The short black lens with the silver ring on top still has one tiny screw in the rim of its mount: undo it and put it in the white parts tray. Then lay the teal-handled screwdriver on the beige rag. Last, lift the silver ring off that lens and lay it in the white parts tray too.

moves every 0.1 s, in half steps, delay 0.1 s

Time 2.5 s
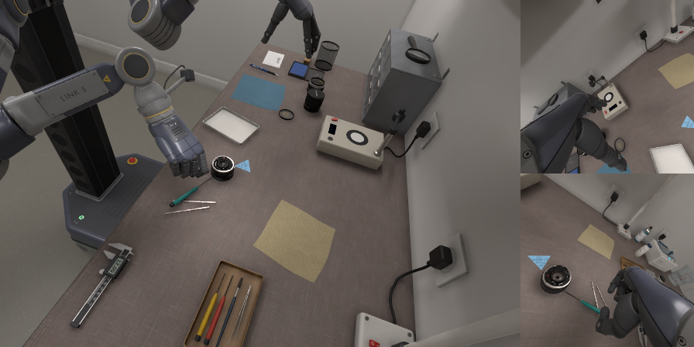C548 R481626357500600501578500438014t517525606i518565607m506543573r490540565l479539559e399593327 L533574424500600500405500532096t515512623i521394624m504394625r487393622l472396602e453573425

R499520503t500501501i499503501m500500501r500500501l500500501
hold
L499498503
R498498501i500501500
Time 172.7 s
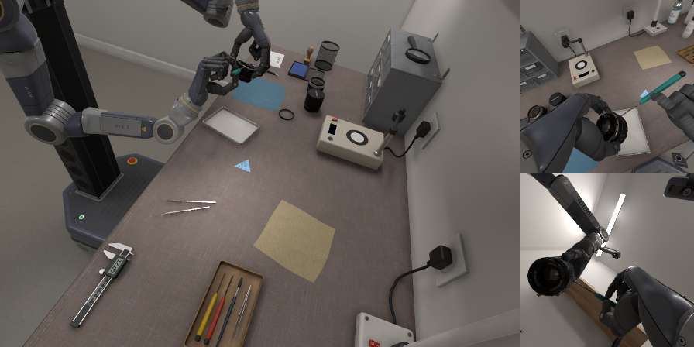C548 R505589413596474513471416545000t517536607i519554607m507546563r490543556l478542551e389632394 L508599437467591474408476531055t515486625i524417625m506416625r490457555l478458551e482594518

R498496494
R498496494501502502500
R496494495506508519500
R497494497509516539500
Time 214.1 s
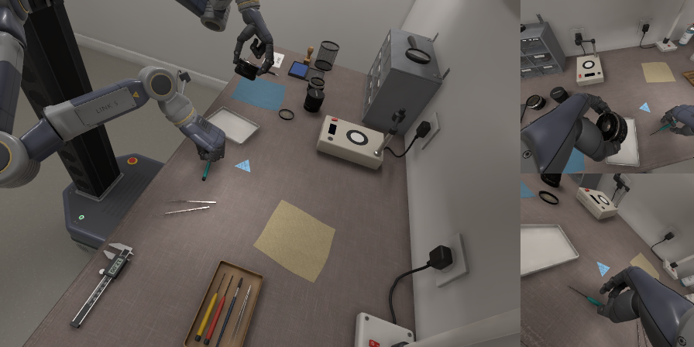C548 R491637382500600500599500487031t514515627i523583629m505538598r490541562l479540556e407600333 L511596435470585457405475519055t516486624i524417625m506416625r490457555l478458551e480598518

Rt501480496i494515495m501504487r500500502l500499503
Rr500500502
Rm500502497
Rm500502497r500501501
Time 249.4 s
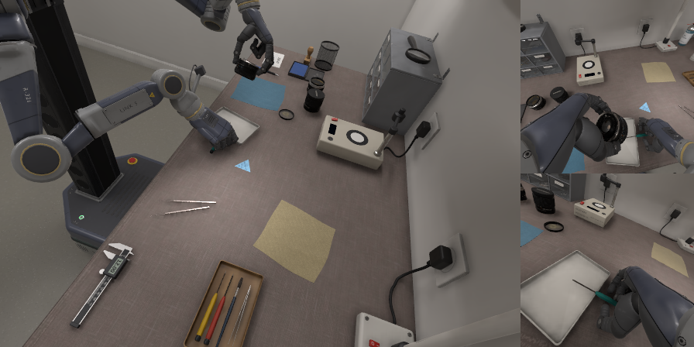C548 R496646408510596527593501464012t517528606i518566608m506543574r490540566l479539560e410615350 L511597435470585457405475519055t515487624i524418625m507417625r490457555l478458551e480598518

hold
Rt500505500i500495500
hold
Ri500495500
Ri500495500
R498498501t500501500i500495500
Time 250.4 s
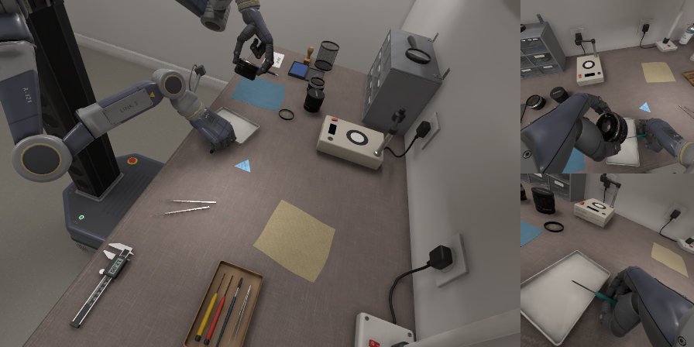C548 R496646408510596527593501464000t518534607i519556608m506543574r490540566l479539560e411615350 L511597435470585457405475519055t515487624i524418625m507417625r490457555l478458551e480598518

Rt500502497i500497497m500500499r500500498l500500499
Rt501505496i501495496m500500497r500500497l501500497
Rt501506497
Rt500506498i501494498m500500497r500500497l501501497
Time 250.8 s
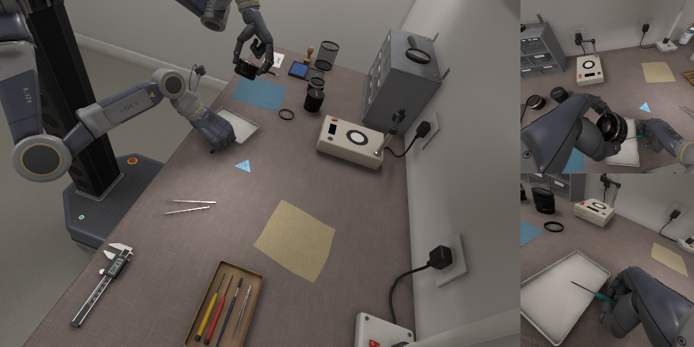C548 R496646408510596527593501464000t518535605i519555607m506544572r491540564l479539558e411615350 L511597435470585457405475519055t515487625i524417625m507417625r490457555l478458551e480598518

Rm500500497r500500497
Rt501507497i501494497m500500497l500500498
Rt501507497i501493496m500500497r500500497l500500498
Rm500500497l500500498
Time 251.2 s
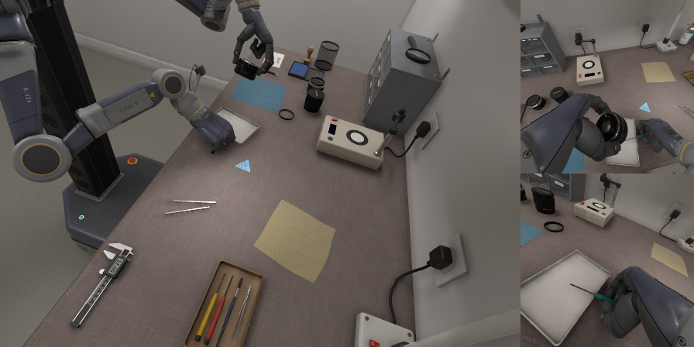C548 R496646408510596527593501464000t517535606i519554608m506544568r491540561l479540555e411615350 L511597435470585457405475519055t515487625i524418625m507417625r490457555l478458551e480598518

Rm500500497r499500497l500501498
Rt501505498i501496498m500500497r499501498l500501498
hold
Rt501504499m500501500r500502500
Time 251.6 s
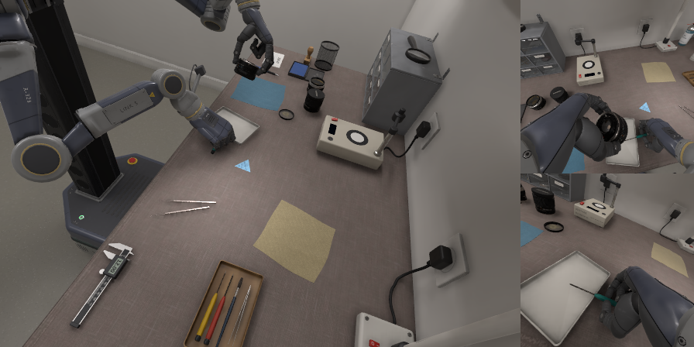C548 R496645408510596527593500464000t517535606i519554607m507544565r490540558l479541552e411615350 L511597435470585457405475519055t515487625i524418625m507417625r490457555l478458551e480598518

R498498501m500501502r500501501l500500501
R498494501
R498488501e508494493
R497484499e510492492
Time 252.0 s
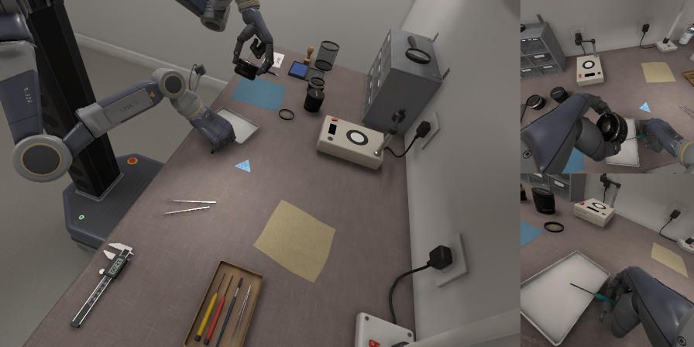C548 R496645408510596527593501464000t518535606i519554608m507545566r490542558l478541553e411615349 L511597435470585457405475519055t515487625i524418625m507417625r490457555l478458551e480598518

R498482501t501506498i501495498e509494494 Lt504457487i498521497m499521494
R498480501e509494496
R498484501t501507497i501494497m500500499r500501499
Rt501507496i501492495m500500498l500500499
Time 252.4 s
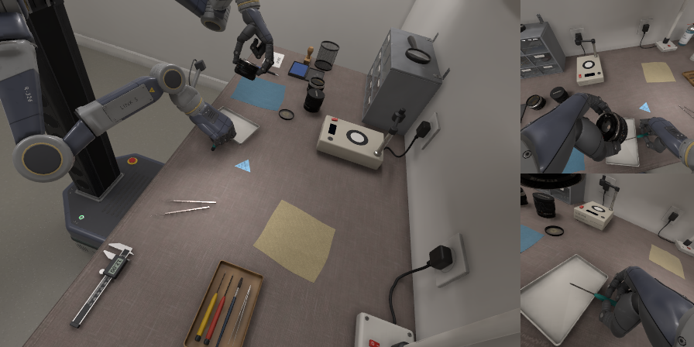C548 R496641408510596527593500464000t518536606i520554608m506545566r490542558l478541553e413614348 L511597435470585457405475519055t515487625i524417625m506417625r490457555l478458551e480598518

hold
R497498499m500500498r500501498l500501498
hold
hold
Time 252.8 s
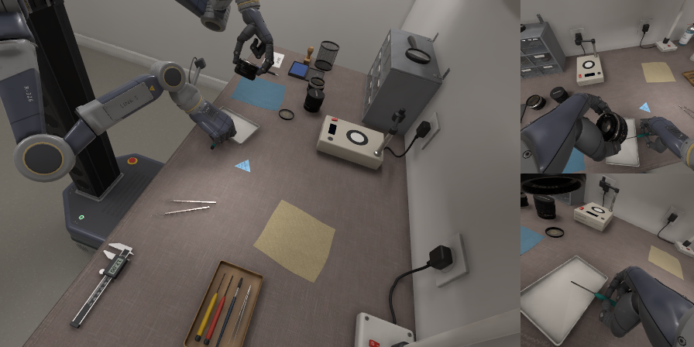C548 R496641408510596527593501464000t518536606i519554608m507545564r490543557l478542551e413613348 L511597435470585457405475519055t515487625i524417625m506417625r490457555l478458551e480598518

hold
R495476487 L500494500504502499500
R490450474499500498500 L502488499506506498500
R488434466497500497500e505474474 L501486497506510498500
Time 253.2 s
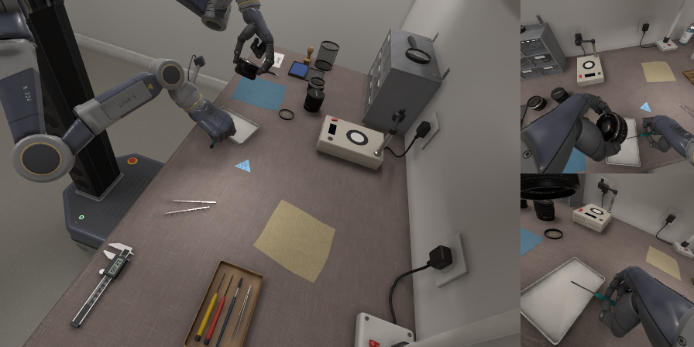C548 R495635405510596527593500464000t518536606i519554608m507545563r490543556l478542551e413612346 L511596435469586459405476520055t515487625i524417625m506417625r490457555l478458551e482596517

R489426468495498498500e514466471 L501488497507510497500
R498422479489496494500e532460477 L502488499507508497500
R509424490481494490500e547456483 L503488501506508498500
R514428499478494487500e554454489 L503488501506510500500
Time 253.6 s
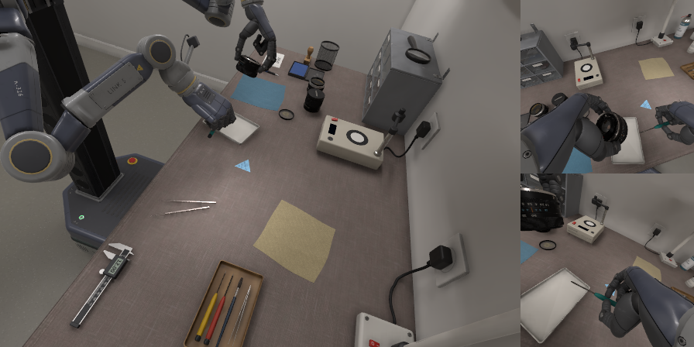C548 R496619399515597519594492467000t518536606i519554608m507545563r490543556l478542551e419604341 L512593434468589466406476525055t516487625i524417625m506417625r490457555l478458551e484592516

R517432504477494486500e553454494 L502488499508510499500
R515436505475494486500e551452497 L502488499507508497500
R514436503475492486500e548452500 L502488499506508498500
R515436505477492486500e543452500
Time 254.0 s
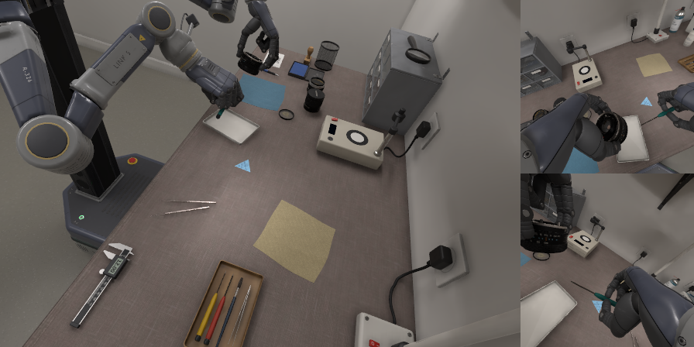C548 R500604400524597502594477475000t518536606i519554608m507545563r490543556l478542551e430593340 L513591435467591473408476531055t516487625i524417625m506417625r490457555l478458551e487588515

R517438504477494486500e540452503
R516438502475494486500e536450505
R516438502478494487500e532450504
R515440505478494487500
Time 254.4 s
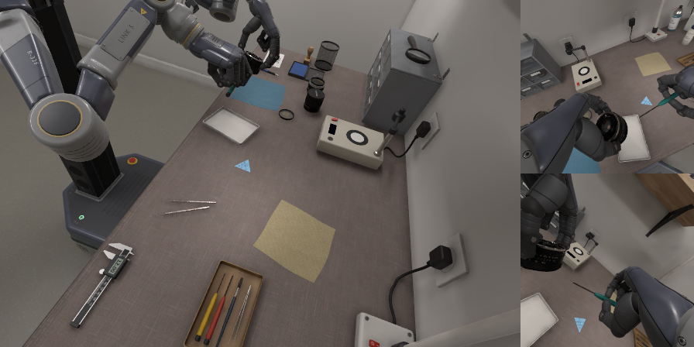C548 R504591400535593487592464485000t518536606i519554608m507545563r490543556l478542551e439582341 L513591435467591474408475531055t516487625i524417625m506417625r490457555l478458551e487588515

R514446509480494487500
R514462518483494490500
R512480523489496494500
R507494523
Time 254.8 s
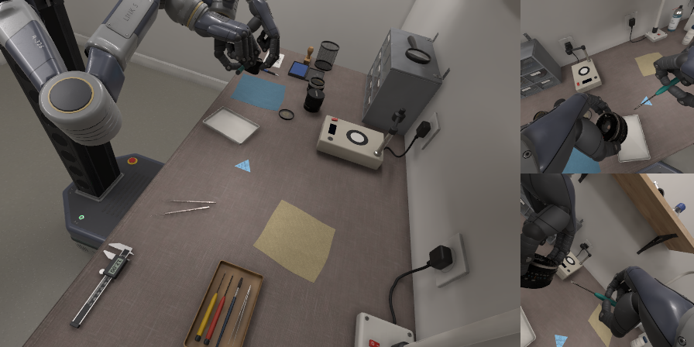C548 R508582403542588477589456494000t518536606i519554608m507545563r490543556l478542551e445575344 L513591435467591473408475531055t516487625i524417625m506417625r490457555l478458551e487588515

R504500520499500498500
R500502511499500498500
R497500503
hold
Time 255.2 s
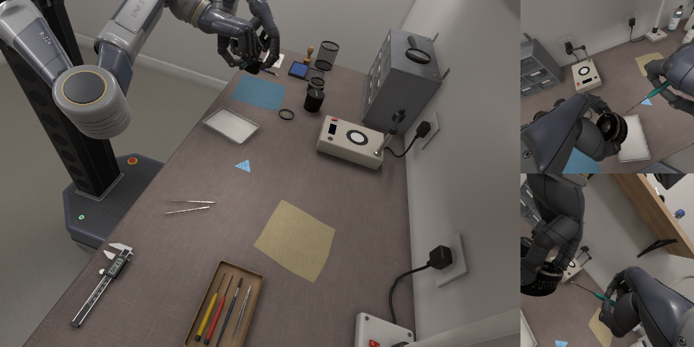C548 R509582406543587476589455494000t518536606i519554608m507545563r490543556l478542551e446575347 L513591435467591473408475531055t516487625i524417625m506417625r490457555l478458551e487588515

hold
R498500505497502499500
R498502512
R499502513498502501500
R500504511e508494510
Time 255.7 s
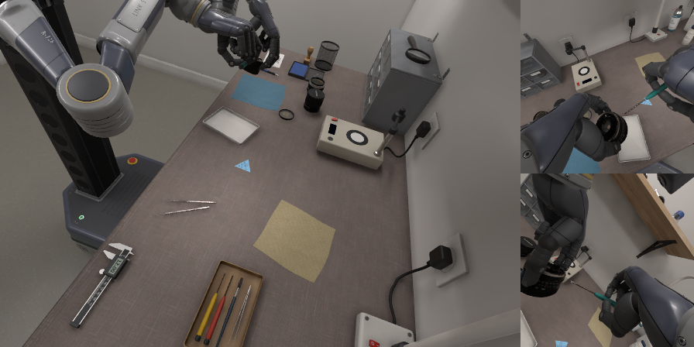C548 R509583407543587474589454494000t518536606i519554608m507545563r490543556l478542551e448574349 L513591435467591473408475531055t516487625i524417625m506417625r490457555l478458551e487588515

R499502509e506494504
R498500505
hold
R498500501
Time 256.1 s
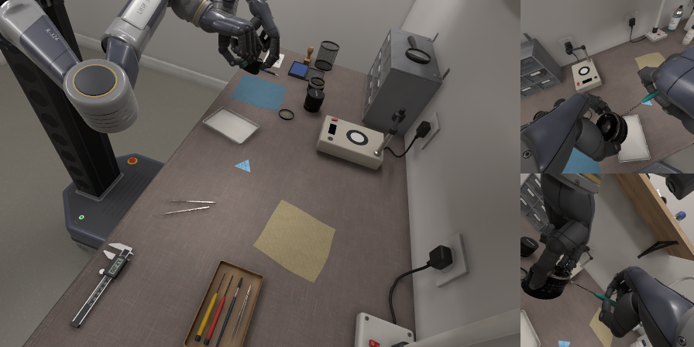C548 R509583409542587474589455494000t518536606i519554608m507545563r490543556l478542551e449574350 L513591435467591473408476531055t516487625i524417625m506417625r490457555l478458551e487588515

R498500501
hold
Rt501506498
hold
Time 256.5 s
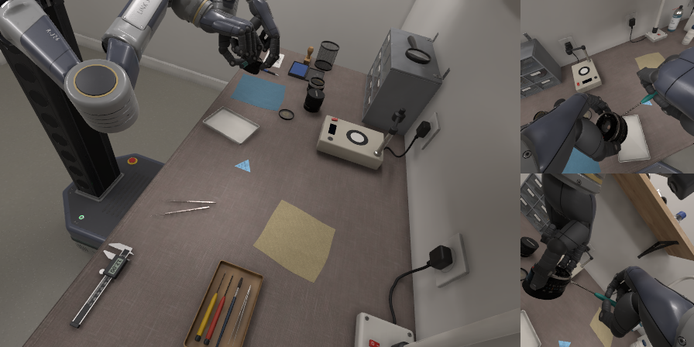C548 R509583409542587474589455494000t518536606i519554608m507545563r490543556l478542551e449574350 L513591435467591473408475531055t516487625i524417625m506417625r490457555l478458551e487588515

hold
hold
hold
R496496501
R497496503
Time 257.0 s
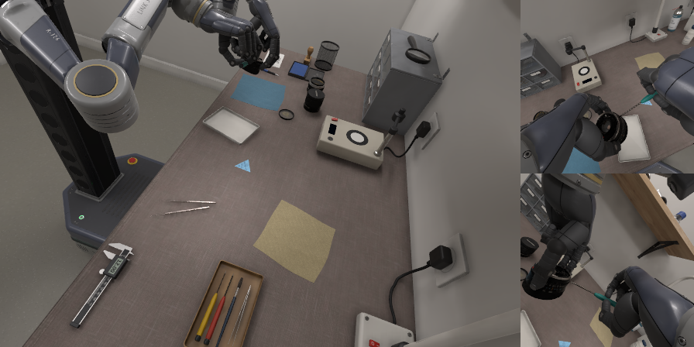C548 R509583409542587474589455494000t518536607i519554608m507545563r490543556l478542551e449574350 L513591435467591473408475531055t516487625i524417625m506417625r490457555l478458551e487588515

R497496503
hold
hold
hold
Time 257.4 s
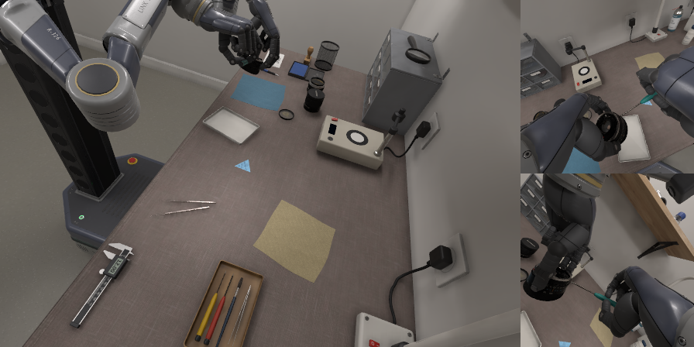C548 R509583409542587474589455494000t518536607i519554608m507545563r490543556l478542551e450573351 L513591435467591473408475531055t516487625i524417625m506417625r490457555l478458551e487588515

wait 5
R497498499500498500500 Lt503457487
R497498497502496499500
hold
R497500499503498501500
R498500501
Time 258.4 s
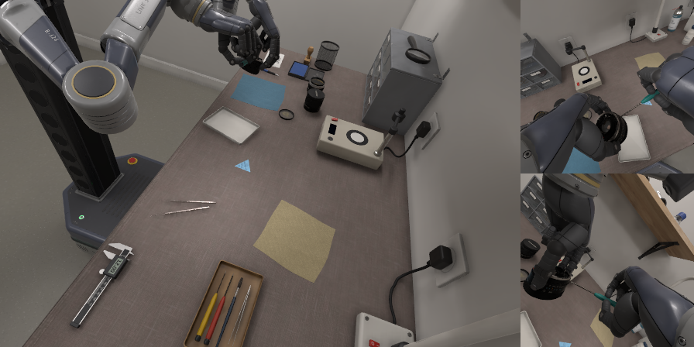C548 R509583409543587476589455495000t518536607i519554608m507545563r490543556l478542551e449574349 L513591435467591473408475531055t515487625i524417625m506417625r490457555l478458551e487588515

hold
R498500501
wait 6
R498498501
hold
R496498501
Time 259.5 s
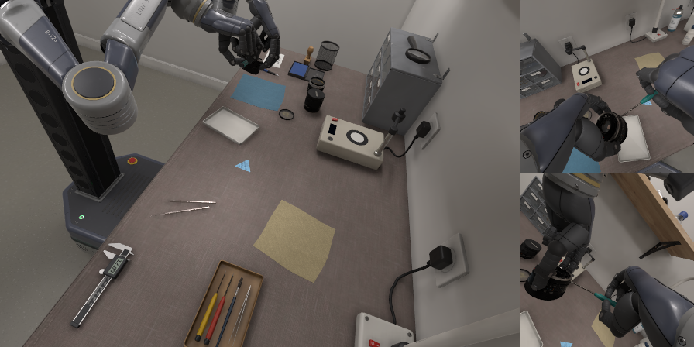C548 R509583409542587476589455495000t518536607i519554608m507545563r490543556l478542551e449574349 L513591435467591473408475531055t515487625i524417625m506417625r490457555l478458551e487588515

R496498501
hold
R498498501
hold
hold
R498500501
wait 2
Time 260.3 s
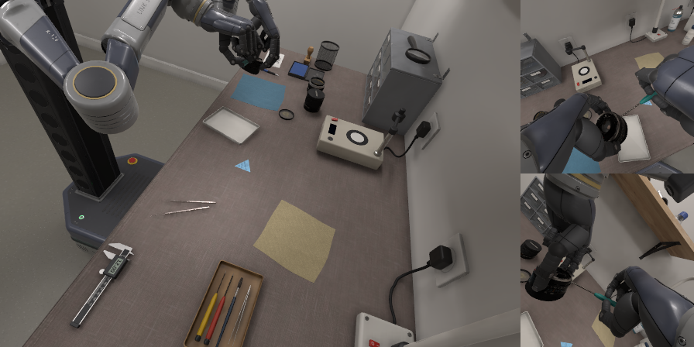C548 R510583410542587476589455495000t518536607i519554608m507545563r490543556l478542551e449574350 L513591435467591473408475531055t515487625i524417625m506417625r490457555l478458551e487588515

R496498501
hold
hold
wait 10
Ri501491494
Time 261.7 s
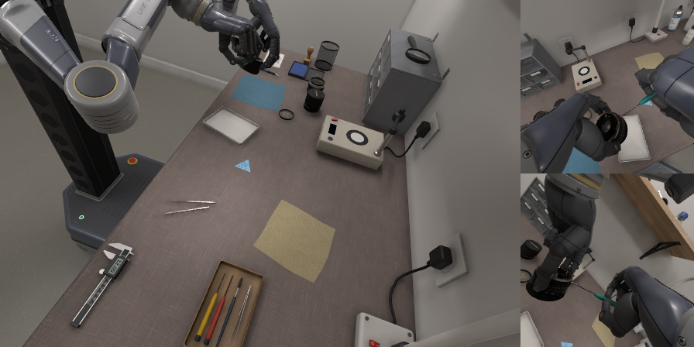C548 R509583410542587476589455495000t518536607i519554608m507545563r490543556l478542551e449574350 L513591435467591473408475531055t515487625i524417625m506417625r490457555l478458551e487588515

hold
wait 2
R496500501
hold
hold
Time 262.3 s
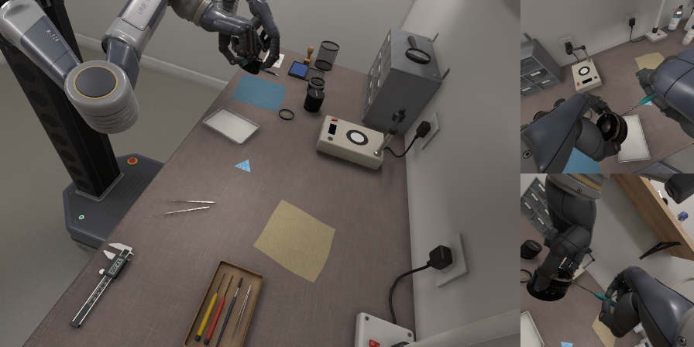C548 R509583410542587476589455495000t518536607i519554608m507545563r490543556l478542551e449574350 L513591435467591473408475531055t515487625i524417625m506417625r490457555l478458551e487588515

R498498501
hold
hold
hold
Lt503457487m501521495
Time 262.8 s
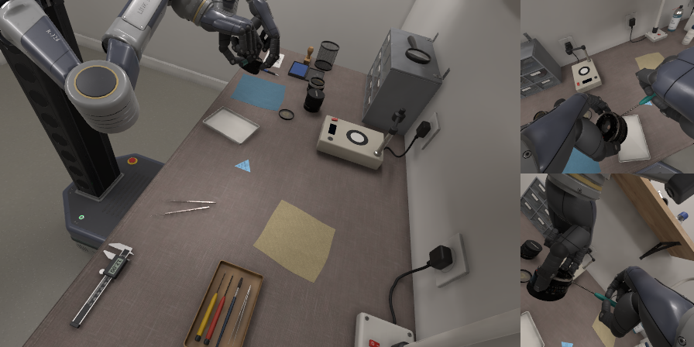C548 R509583410542587476589455495000t518536607i519554608m507545563r490543556l478542551e449574350 L513591435467591473408475531055t515487624i524417625m506417625r490457555l478458551e487588515

hold
hold
R497500499496494484500
R496500500493490471500
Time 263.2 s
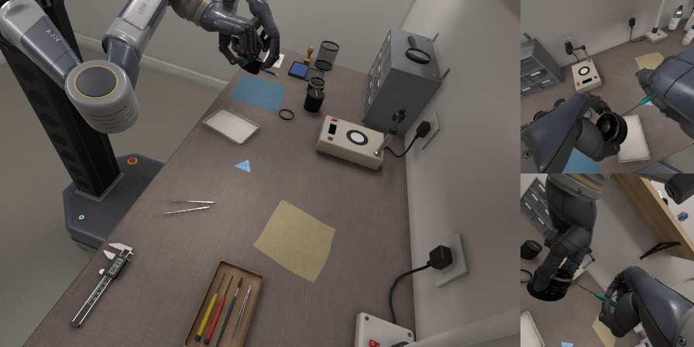C548 R510583410547585476587451497000t518536607i519554608m507545563r490543556l478542551e448575349 L513591435467591473408475531055t514487624i524417625m506416625r490457555l478458551e487588515

R494500500492488464500e472514473
R496500500492488464500
R496500500493486466500
R496502500493486466500e467512470
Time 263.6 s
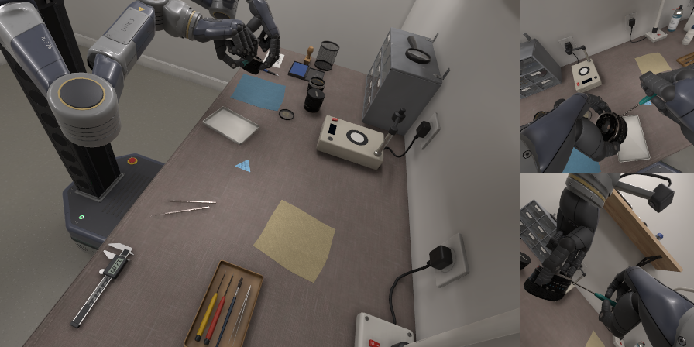C548 R510583410569568477571430508000t518536607i519554608m507545563r490543556l478542551e442578343 L513591435467591473408475531055t514487624i524417625m506416625r490457555l478458551e487588515

R496502500492488464500 Lt506458487
R496500500493488466500
R496500501496492480500
hold
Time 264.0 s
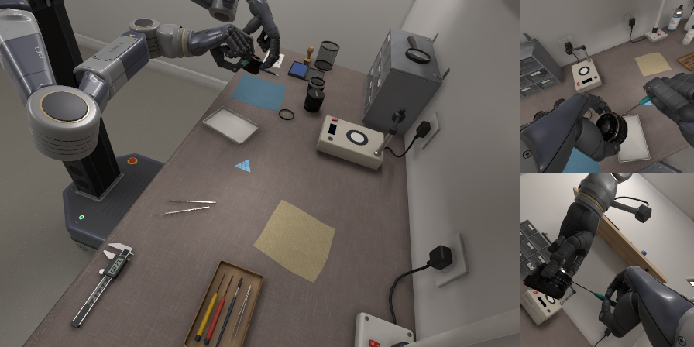C548 R510582410584550481553417517000t518536607i519554608m507545563r490543556l478542551e436581338 L513591435467591473408475531055t515487624i524417625m506416625r490457555l478458551e487588515

R498498501
hold
hold
R498498501497496488500
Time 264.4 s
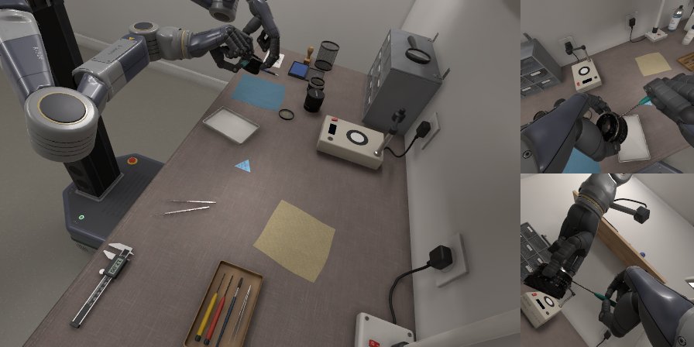C548 R510582410584550481553417517000t518536607i519554608m507545563r490543556l478542551e436581338 L513591435467591473408475531055t515487624i524417625m506416625r490457555l478458551e487588515

R497500499494492474500e484500487
R497502499493490471500
R497500499493490473500
R496500500493490473500
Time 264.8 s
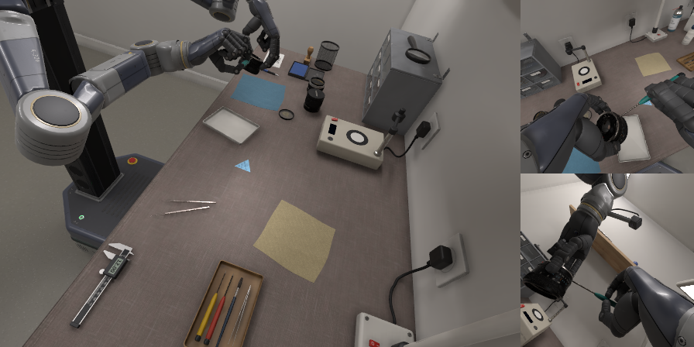C548 R510582410594532485534409524000t518536607i519554608m507545563r490543556l478542551e432581335 L513591435467591473408475531055t515487624i524417625m506416625r490457555l478458551e487588515

R496502501493488471500
R498502501493488471500
R497500499493490473500
R498500501495490472500
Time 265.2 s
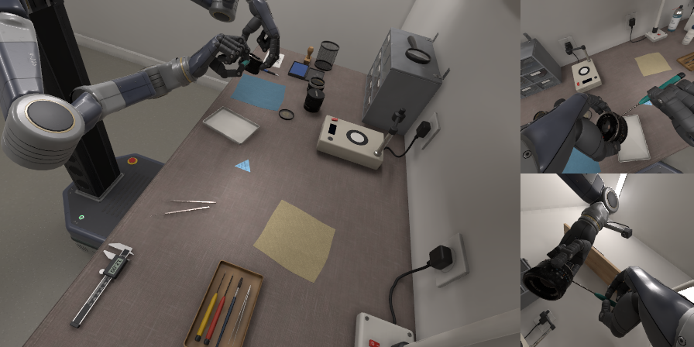C548 R510582411599510492512406531000t518536607i519554608m507545563r490543556l478542551e430582334 L513591435467591473408475531055t515487624i524417625m506416625r490457555l478458551e487588515

R498500501495490472500
R498500501495494483500
hold
R496498501500500500500
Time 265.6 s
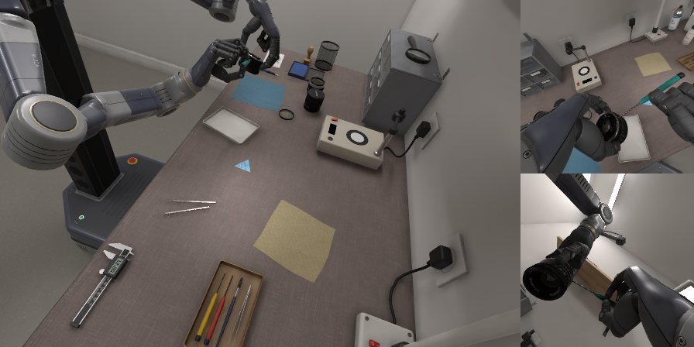C548 R510581411600497497498406534000t518536607i519554608m507545563r490543556l478542551e430582334 L513591435467591473408475531055t515487624i524417625m506416625r490457555l478458551e487588515

Re504494500
hold
hold
hold
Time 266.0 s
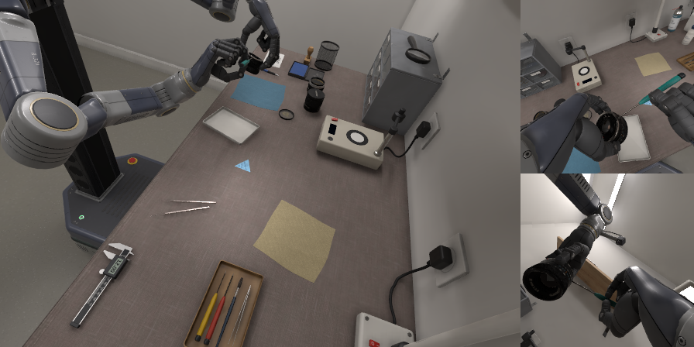C548 R510581411600497497498406533000t518536607i519554608m507545563r490543556l478542551e431581334 L513591435467591473408475531055t515487624i524417625m506416625r490457555l478458551e487588515

R498500501497494486500 Lt506458487
R498500501493490471500
R498502501492488464500
R498502501492486464500
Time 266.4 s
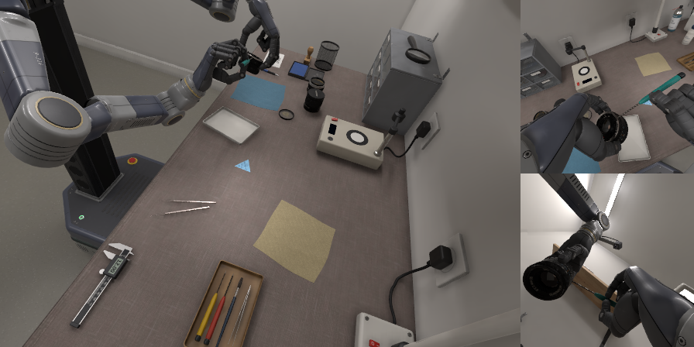C548 R510581411598480504480409536000t518536607i519554608m507545563r490543556l478542551e433581336 L513591435467591473408475531055t517487625i524417625m506416625r490457555l478458551e487588515

R498502501492486464500
R498500501492486464500
R498500501493488466500
R500500500494488468500
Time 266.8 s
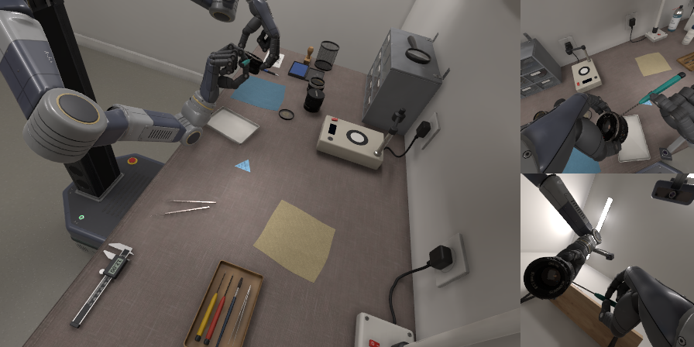C548 R510581411588456515454420538000t518536607i519554608m507545563r490543556l478542551e438582340 L513591435467591473408475531055t517487625i524417625m506416625r490457555l478458551e487588515

R498500501496492478500
hold
hold
Lt503458487
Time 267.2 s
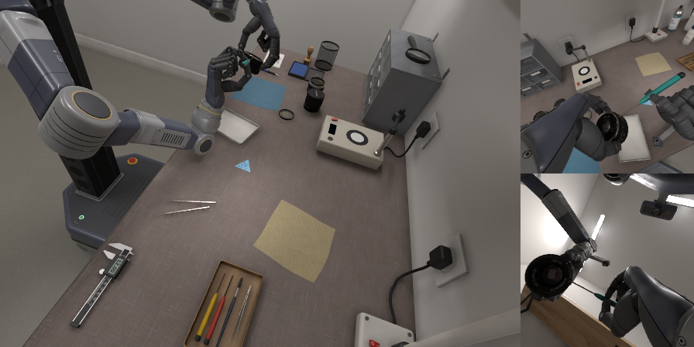C548 R510580411583448519445426538000t518536607i519554608m507545563r490543556l478542551e440582343 L513591435467591473408475531055t517487625i524417625m506417625r490457555l478458551e487588515

hold
hold
R499498498
hold
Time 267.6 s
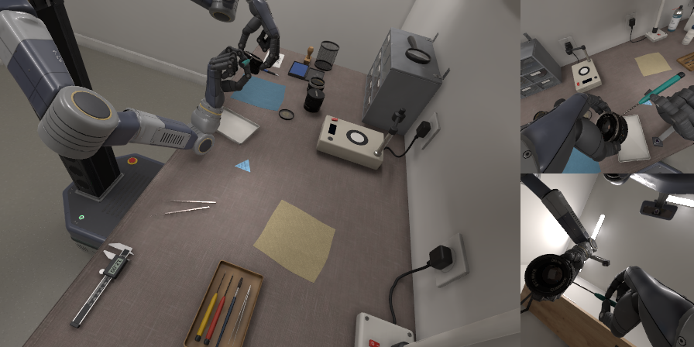C548 R510580411583448519445426538000t518536607i519554608m507545563r490543556l478542551e440582343 L513591435467591473408475531055t516487624i524417625m506416625r490457555l478458551e487588515

R496496495
R496496495501502504500
R496496495505508517500
R496494500508514536500
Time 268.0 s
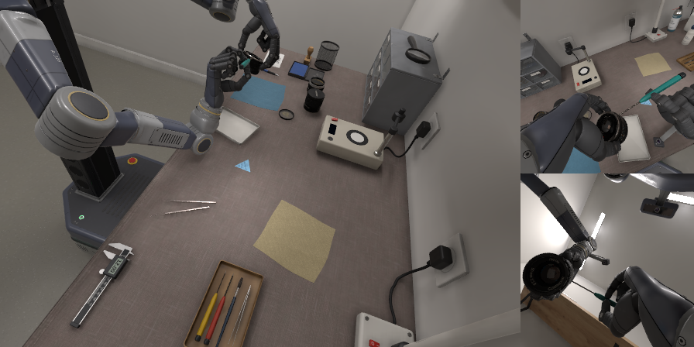C548 R510580410587453516451422538000t519536607i519554608m507545563r490543556l478542551e438582341 L513591435467591473408475531055t516487624i524417625m506416625r490457555l478458551e487588515

R496492500513520555500
R496492500516526567500
R496494500516528573500e449526475
R496496501517528575500e447564497
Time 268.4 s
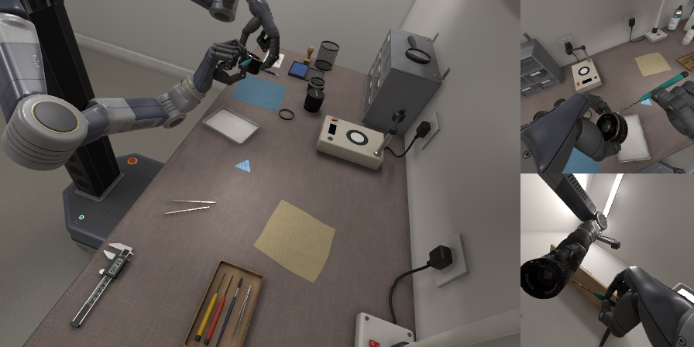C548 R510581409600498496500406533000t519536607i519554608m507545563r490543556l478542551e428584334 L513591435467591473408476531055t516487624i524417625m506416625r490457555l478458551e487588515

R497494503517526571500e459590527
R499490503516524567500e491586553
R500494500515524565500e534558568
R502500499515524569500
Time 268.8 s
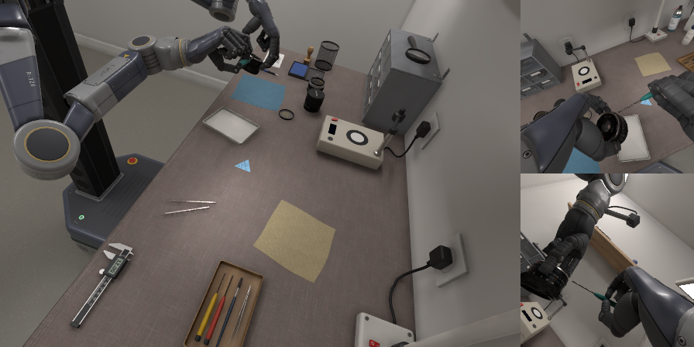C548 R510581409585549481552416516000t519536607i519554608m507545563r490543556l478542551e426601343 L513591435467591474408476531055t516487624i524417625m506416625r490457555l478458551e487588515

R503502503516526573500
R501500504513524566500
R499498503510518552500e571452549
R498496501508512531500
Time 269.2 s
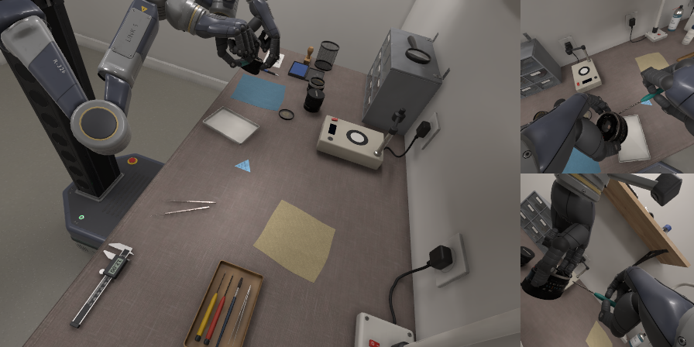C548 R509583409548584476587450498000t519536607i519554608m507545563r490543556l478542551e445593357 L513591435467591473408475531055t516487624i524417625m506416625r490457555l478458551e487588515

R496498501
R496500501501502502500
R499500503
hold
